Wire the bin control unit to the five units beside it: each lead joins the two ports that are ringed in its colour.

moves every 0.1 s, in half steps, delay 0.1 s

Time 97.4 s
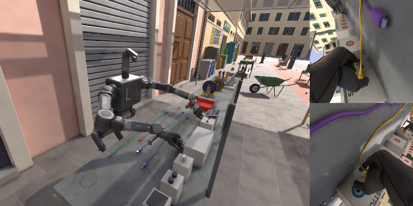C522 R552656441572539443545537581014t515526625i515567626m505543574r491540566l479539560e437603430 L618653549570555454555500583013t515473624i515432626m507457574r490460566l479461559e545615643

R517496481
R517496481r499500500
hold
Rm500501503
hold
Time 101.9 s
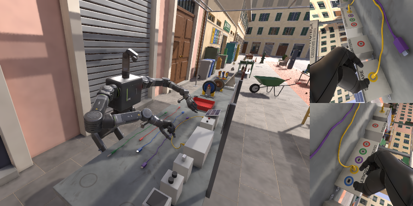C522 R534639449553555435573508567019t515523625i515570626m507544575r490540566l479539560e421606429 L604640556577558472533502594019t515477624i515429626m507457574r490460566l479461559e537602659

R463502469507540499500e491506501 L477502499499462508500
R459500463510546498500e493508501 L477500499497456507500
R456504461510550498500 L475502498497452507500
R455504459510550498500 L476502496497450507500
R455504459510552498500 L477504497497450507500
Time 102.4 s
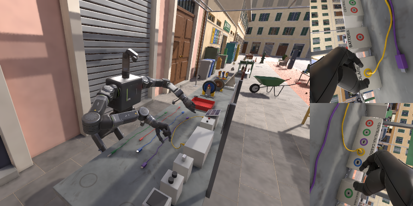C522 R523641440527559424593503535019t515523625i515570626m507544575r490540566l479539560e419608429 L598641557578563499498505600019t515477624i515429626m507457574r490460566l479461559e539608655

R454506456510552498500 L477508497497450507500
R454506456510552498500 L478510499499450508500
R454506456510552498500 L479512498499450508500
R454510456512554498500 L481516498499448508500
R456512455510552498500e508502501 L482518497501450509500
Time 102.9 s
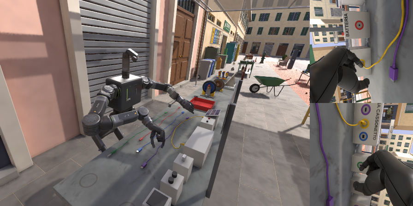C522 R510643428493566426599499490019t515523625i515570626m507544575r490540566l479539560e420611430 L592644558567568529455506589019t515477624i515429626m507457574r490460566l479461559e545619641

R456516455510552498500 L483518499501450509500
R457522458510550498500 L483516499499452508500e518524432
R459530463510542498500 L482518501499456506500
R464530467505530498500 L482516501499462506500
R476518479502516501500 L487512501500478504500
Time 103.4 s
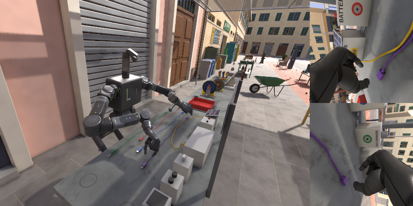C522 R499649418467573441587499450019t515523625i515570626m507544575r490540566l479539560e420612430 L587650558545573552423502563019t515477624i515429626m507457574r490460566l479461559e549626625

hold
R498498504500500500500
L498498504500500500500
R499498502
hold
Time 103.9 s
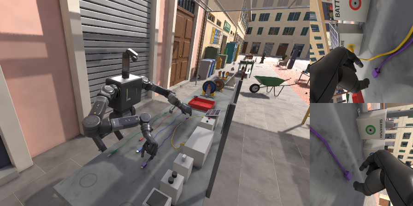C522 R496651416464573443584500446019t515523625i515570626m507544575r490540566l479539560e419613430 L586651558540573555419501558019t515477624i515429626m507457574r490460566l479461559e549627624

hold
hold
L501500503
hold
hold
hold
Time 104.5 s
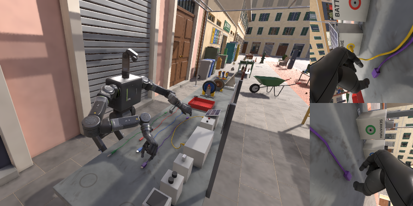C522 R496651416464573443585500447019t515523625i515570626m507544575r490540566l479539560e419613430 L586651558540573555419501558019t515477624i515429626m507457574r490460566l479461559e549627624

R494516498t500502500i500498500 L499516506t500499501i500503500
R491532492 L502532512500498500500t500498500i500504499
R491540492500498500500 L503540512t501492499i501510498m500500499r500500498l500499499
R494532493 L503532508t500498500i500502500m499500500r500501500l500499500
R495524496 L501524507t500493499i500506499m500500499r500500499l500500499
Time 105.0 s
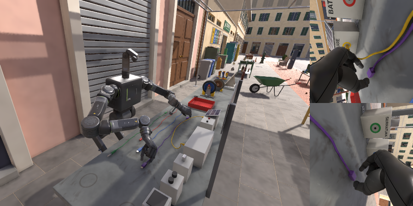C522 R495657414464573442585500447016t515525625i515569626m507544575r490540566l479539560e417615431 L587657560539573555418501557011t516473624i516435624m507457573r490459565l479461559e547629626

R496518498 L500518504t499503501i499496501m500499501r500500501l500500501
R497508501
L499502502
Lt500502500
Rt500505500i500494500 L499498502t500494500i500505500
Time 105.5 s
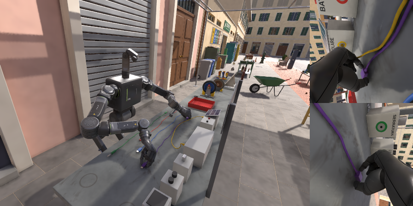C522 R495661414464573442585500447016t515525625i515568626m507544575r490540566l479539560e416616431 L587661561540573555418501557015t514474625i515432625m507456574r490460566l478461560e546630627

hold
Rt500505500i500493500 Li500506500
Rt500505500i500493500 Lt501495500i501506500
Rt500505500i501493500 Lt501495500i501506500
Rt500501500i500496499 Lt501495499i501505499
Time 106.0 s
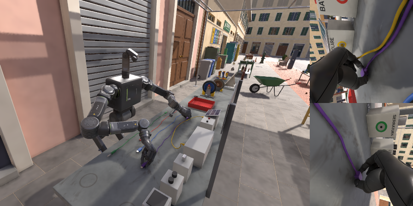C522 R495661414464573442585500447007t515531625i515561626m507544575r490540566l479539560e416616431 L587661561540573555418501557006t514469625i515438626m507456574r490460566l478461560e546630627

Rt501508497i502490496m500500498r500500499l500501499 Lt501487496i502513496m500500498r500500498l501500498
Rt502515495i503485494m500500497r500500497l500500497 Lt502479493i503520493m500500497r500500497
Rt502512496i502490496m500500497l501500497 Lt502478493i503521492m500500497l501500497
Rt501509498i501492498m500500497r500500497l501500497 Lm500500497r500500497
Rm500500497r500500497l501501497 Lt502482494i503518493m500500497r500500497l501500498
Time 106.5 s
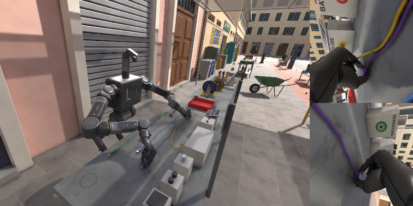C522 R495661414464573442585500447006t515531624i516559626m507544571r490540563l479539557e416616431 L587661561540573555418501557004t514467625i515440626m507456571r490460563l479461557e547630627

Rm500500497 Lt501487496i502513496m500500497r500500497l500500498
Rm500500497r500500497l500500498 Lt501489497i502511497m500500497r500500497l500500498
R500494500500498500500m500500497l500500498 L499496502500502500500m500500497r500500497l500500498
R499470502500486500500m500500497r500501497l500500498 L499478502500514500500m500500497l500499498
R498442504500472500500 L497460503500530500500m500500497r500499498l500499498
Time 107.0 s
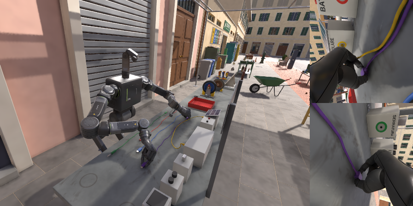C522 R495660414465573442586500449006t515531625i516560626m507544567r490540559l479540553e416616431 L587660561540573555419501558005t514467625i516439626m507456566r491460559l479460554e546630627

R499432508500460500500m500500497l500501499 L494454504500540500500
R502440510500452500500 L494462504500546500500
R512450514501448498500t501510497i502490497m500501498r500501499l500501499 L499466502500548500500m500499498r499499499l500499499
R519456517501448498500l500501499e456460501 L502468501499548502500t502488496i502513496
R525462522502448501500t501512497i502489496 L503468499499548502500t502486496i502515495r499499499l500499499
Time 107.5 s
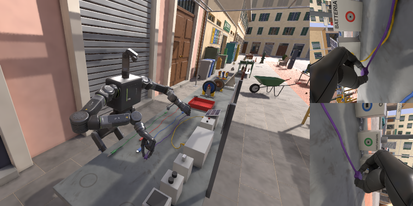C522 R498645416493573433599500489006t515531624i516560626m507545563r490542557l478541551e402605430 L587650560559573534449500586005t515467625i516439626m507455563r490459557l478459552e544619643

R530470522502448501500t501513496i502487495r499501499 L504470495499548502500t502484495i503517494r500499499e483450554
R534476523501448498500t502515495i502485494 L508470492500550500500t502482494i503518493e483450549
R535484524500448500500t502517495i502483494 L510472491500550500500t502480494i503520493r500499499
R537490525502448501500t502518494i503482493r500501499 L511476490499548502500t502479493i503521492
R539490526502446501500 L512476488499548502500
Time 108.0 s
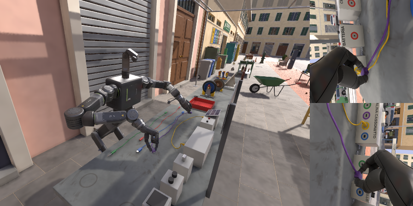C522 R508640423523574437594501534005t515532624i516559626m507545563r490543556l478542551e399601430 L590643557567574507490500599004t515466625i517439626m507455562r490457556l478458551e540608654

R539492526502446501500 L513478484499548502500
R540490524500448500500 L516480483499550502500i501522491
R538490523501448498500 L516484483500550500500
R540490524501448498500 L519486482500550500500t505480493i499522491
R543490527502452501500t502516495i500483494 L518488479500550500500t506482494i497519493
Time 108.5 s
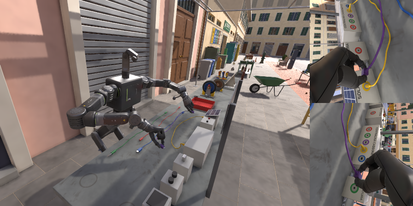C522 R519638429548574454569500572005t515532624i518559626m507545563r490543556l478542551e404600429 L594639552564574479532500595004t512466625i520440626m507455562r490457556l478458551e541604654

R546490529502458501500t502514495i500485494 L518486477497546501500t508480493i499520492
R547490531500474500500t502508498i500490497m500500499 L520486469497532501500t506482494i502519493
R544490530t501507498i501491497 L520484463500516500500t502487496i501513495
R528492521t501508498 L511488474t500489497i501512496
Lt499489497
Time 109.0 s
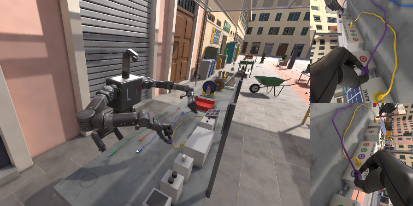C522 R531636436556575464554500584006t516531624i516560626m507545562r490543556l478542551e416602428 L599636544556575464553500585005t517467625i515439626m507455562r490457556l478458551e546607645

L497496501
hold
hold
hold
hold
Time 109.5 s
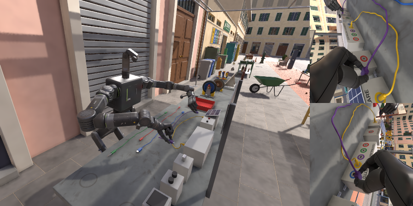C522 R531636436556575464554500584006t516531624i516559626m507545562r490543556l478542551e416602428 L599636544557574464553500585005t516467625i515439626m507455562r490457556l478458551e547607645

R500500500 L498498499
hold
hold
Lt499489497
hold
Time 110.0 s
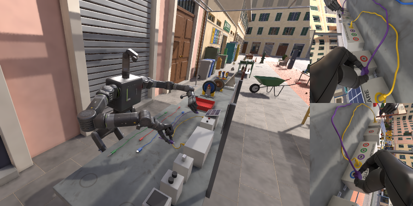C522 R531636436556575464554500584006t516531624i516559626m507545562r490543556l478542551e416603428 L599636544557574465553500585005t516467625i515439626m507455562r490457556l478458551e547608645

hold
hold
B500499500
B499493500
Rt499509498m500500501 B498483500
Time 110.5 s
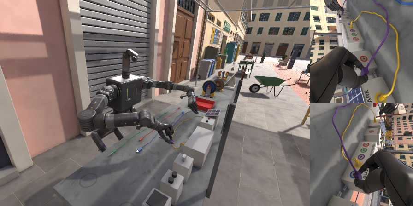C522 R531636436556575464554500584006t516531624i516560626m507545562r490543556l478542551e415603427 L598636543556574464553501585005t515467625i515439626m507455562r490457556l478458551e546608644

R494498498 B497473500
B497464500
B496455500
B495448500
Lt499489497 B494442500
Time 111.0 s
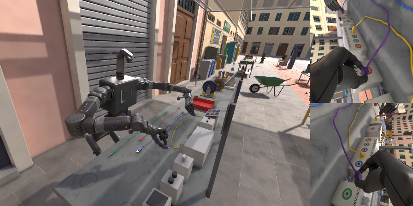C522 R518636420556575464554500584006t515531624i516560626m507545563r490543556l478542551e403603411 L586636527557574464553500585005t515467625i515439626m507455562r490457556l478458551e534608628

R497498501500498500500 B494438500
B494435501
B494435501
B494435500
B494435500
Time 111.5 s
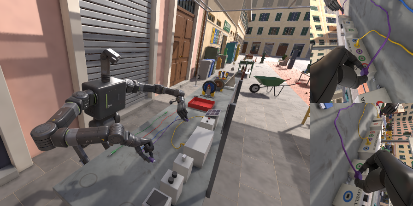C522 R497636393556575465553500585006t515531624i516560626m507545563r490543556l478542551e382603384 L565636500557574465553500585005t513467625i515439626m507455562r490457556l478458551e512608601

B494438500
B494442500
B495449500
R500496504 B496456500
B497466500
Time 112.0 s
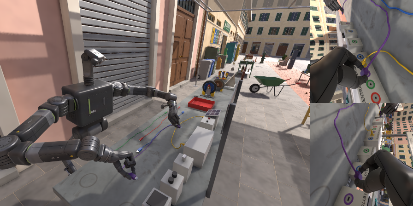C522 R478636369556575465553499585006t515531624i516560626m507545563r490543556l478542551e364603361 L546635476557574465553500585005t513467625i515439626m507455562r490457556l478458551e494608578

B497474500
B498484501
hold
hold
Lt502488497
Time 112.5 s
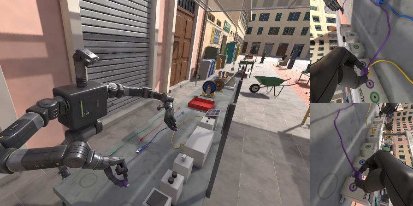C522 R474636364556575465553500585006t515531624i516560626m507545563r490543556l478542551e360603355 L542636471557574465552500585005t513467625i515439626m507455562r490457556l478458551e489608573

hold
hold
hold
hold
Rt501509497
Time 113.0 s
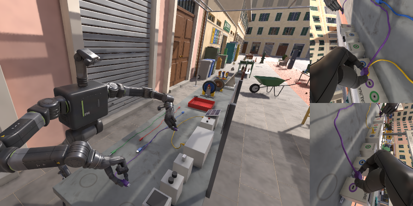C522 R474636364556575465553500585006t515531624i516560626m507545563r490543556l478542551e360603355 L542636471557574465553500585005t514467625i515439626m507455562r490457556l478458551e490608573

hold
hold
hold
R524512484 L522512483
R550528469 L547528466
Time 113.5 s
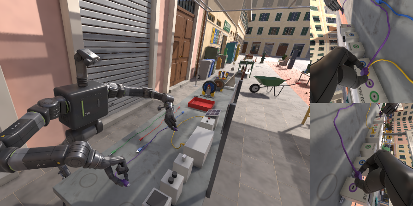C522 R476636363556575465553500585006t515531624i516560626m507545563r490543556l478542551e361603355 L543636471557574465552500585005t514467625i515439626m507455562r490457556l478458551e490608571

R564538462 L560538456
R559536464 L559536460502502501500
R548530470 L546532470t501486496i502514496
R538526477t502511497i502489496 L534528476t501488497i502512497
R527522483t501509498i501491497 L525524482t501487496i502514496
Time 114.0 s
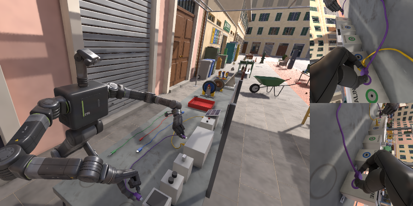C522 R490646355556575465553500585006t515531624i516560626m507545563r490543556l478542551e376609358 L557646461556575465553500585005t514467625i515439626m507455562r490457556l478458551e496614556

R518520488 L518520488t501489496i502512496
R509512493i501492498 L509512493
hold
Lt501488497i502511497
hold
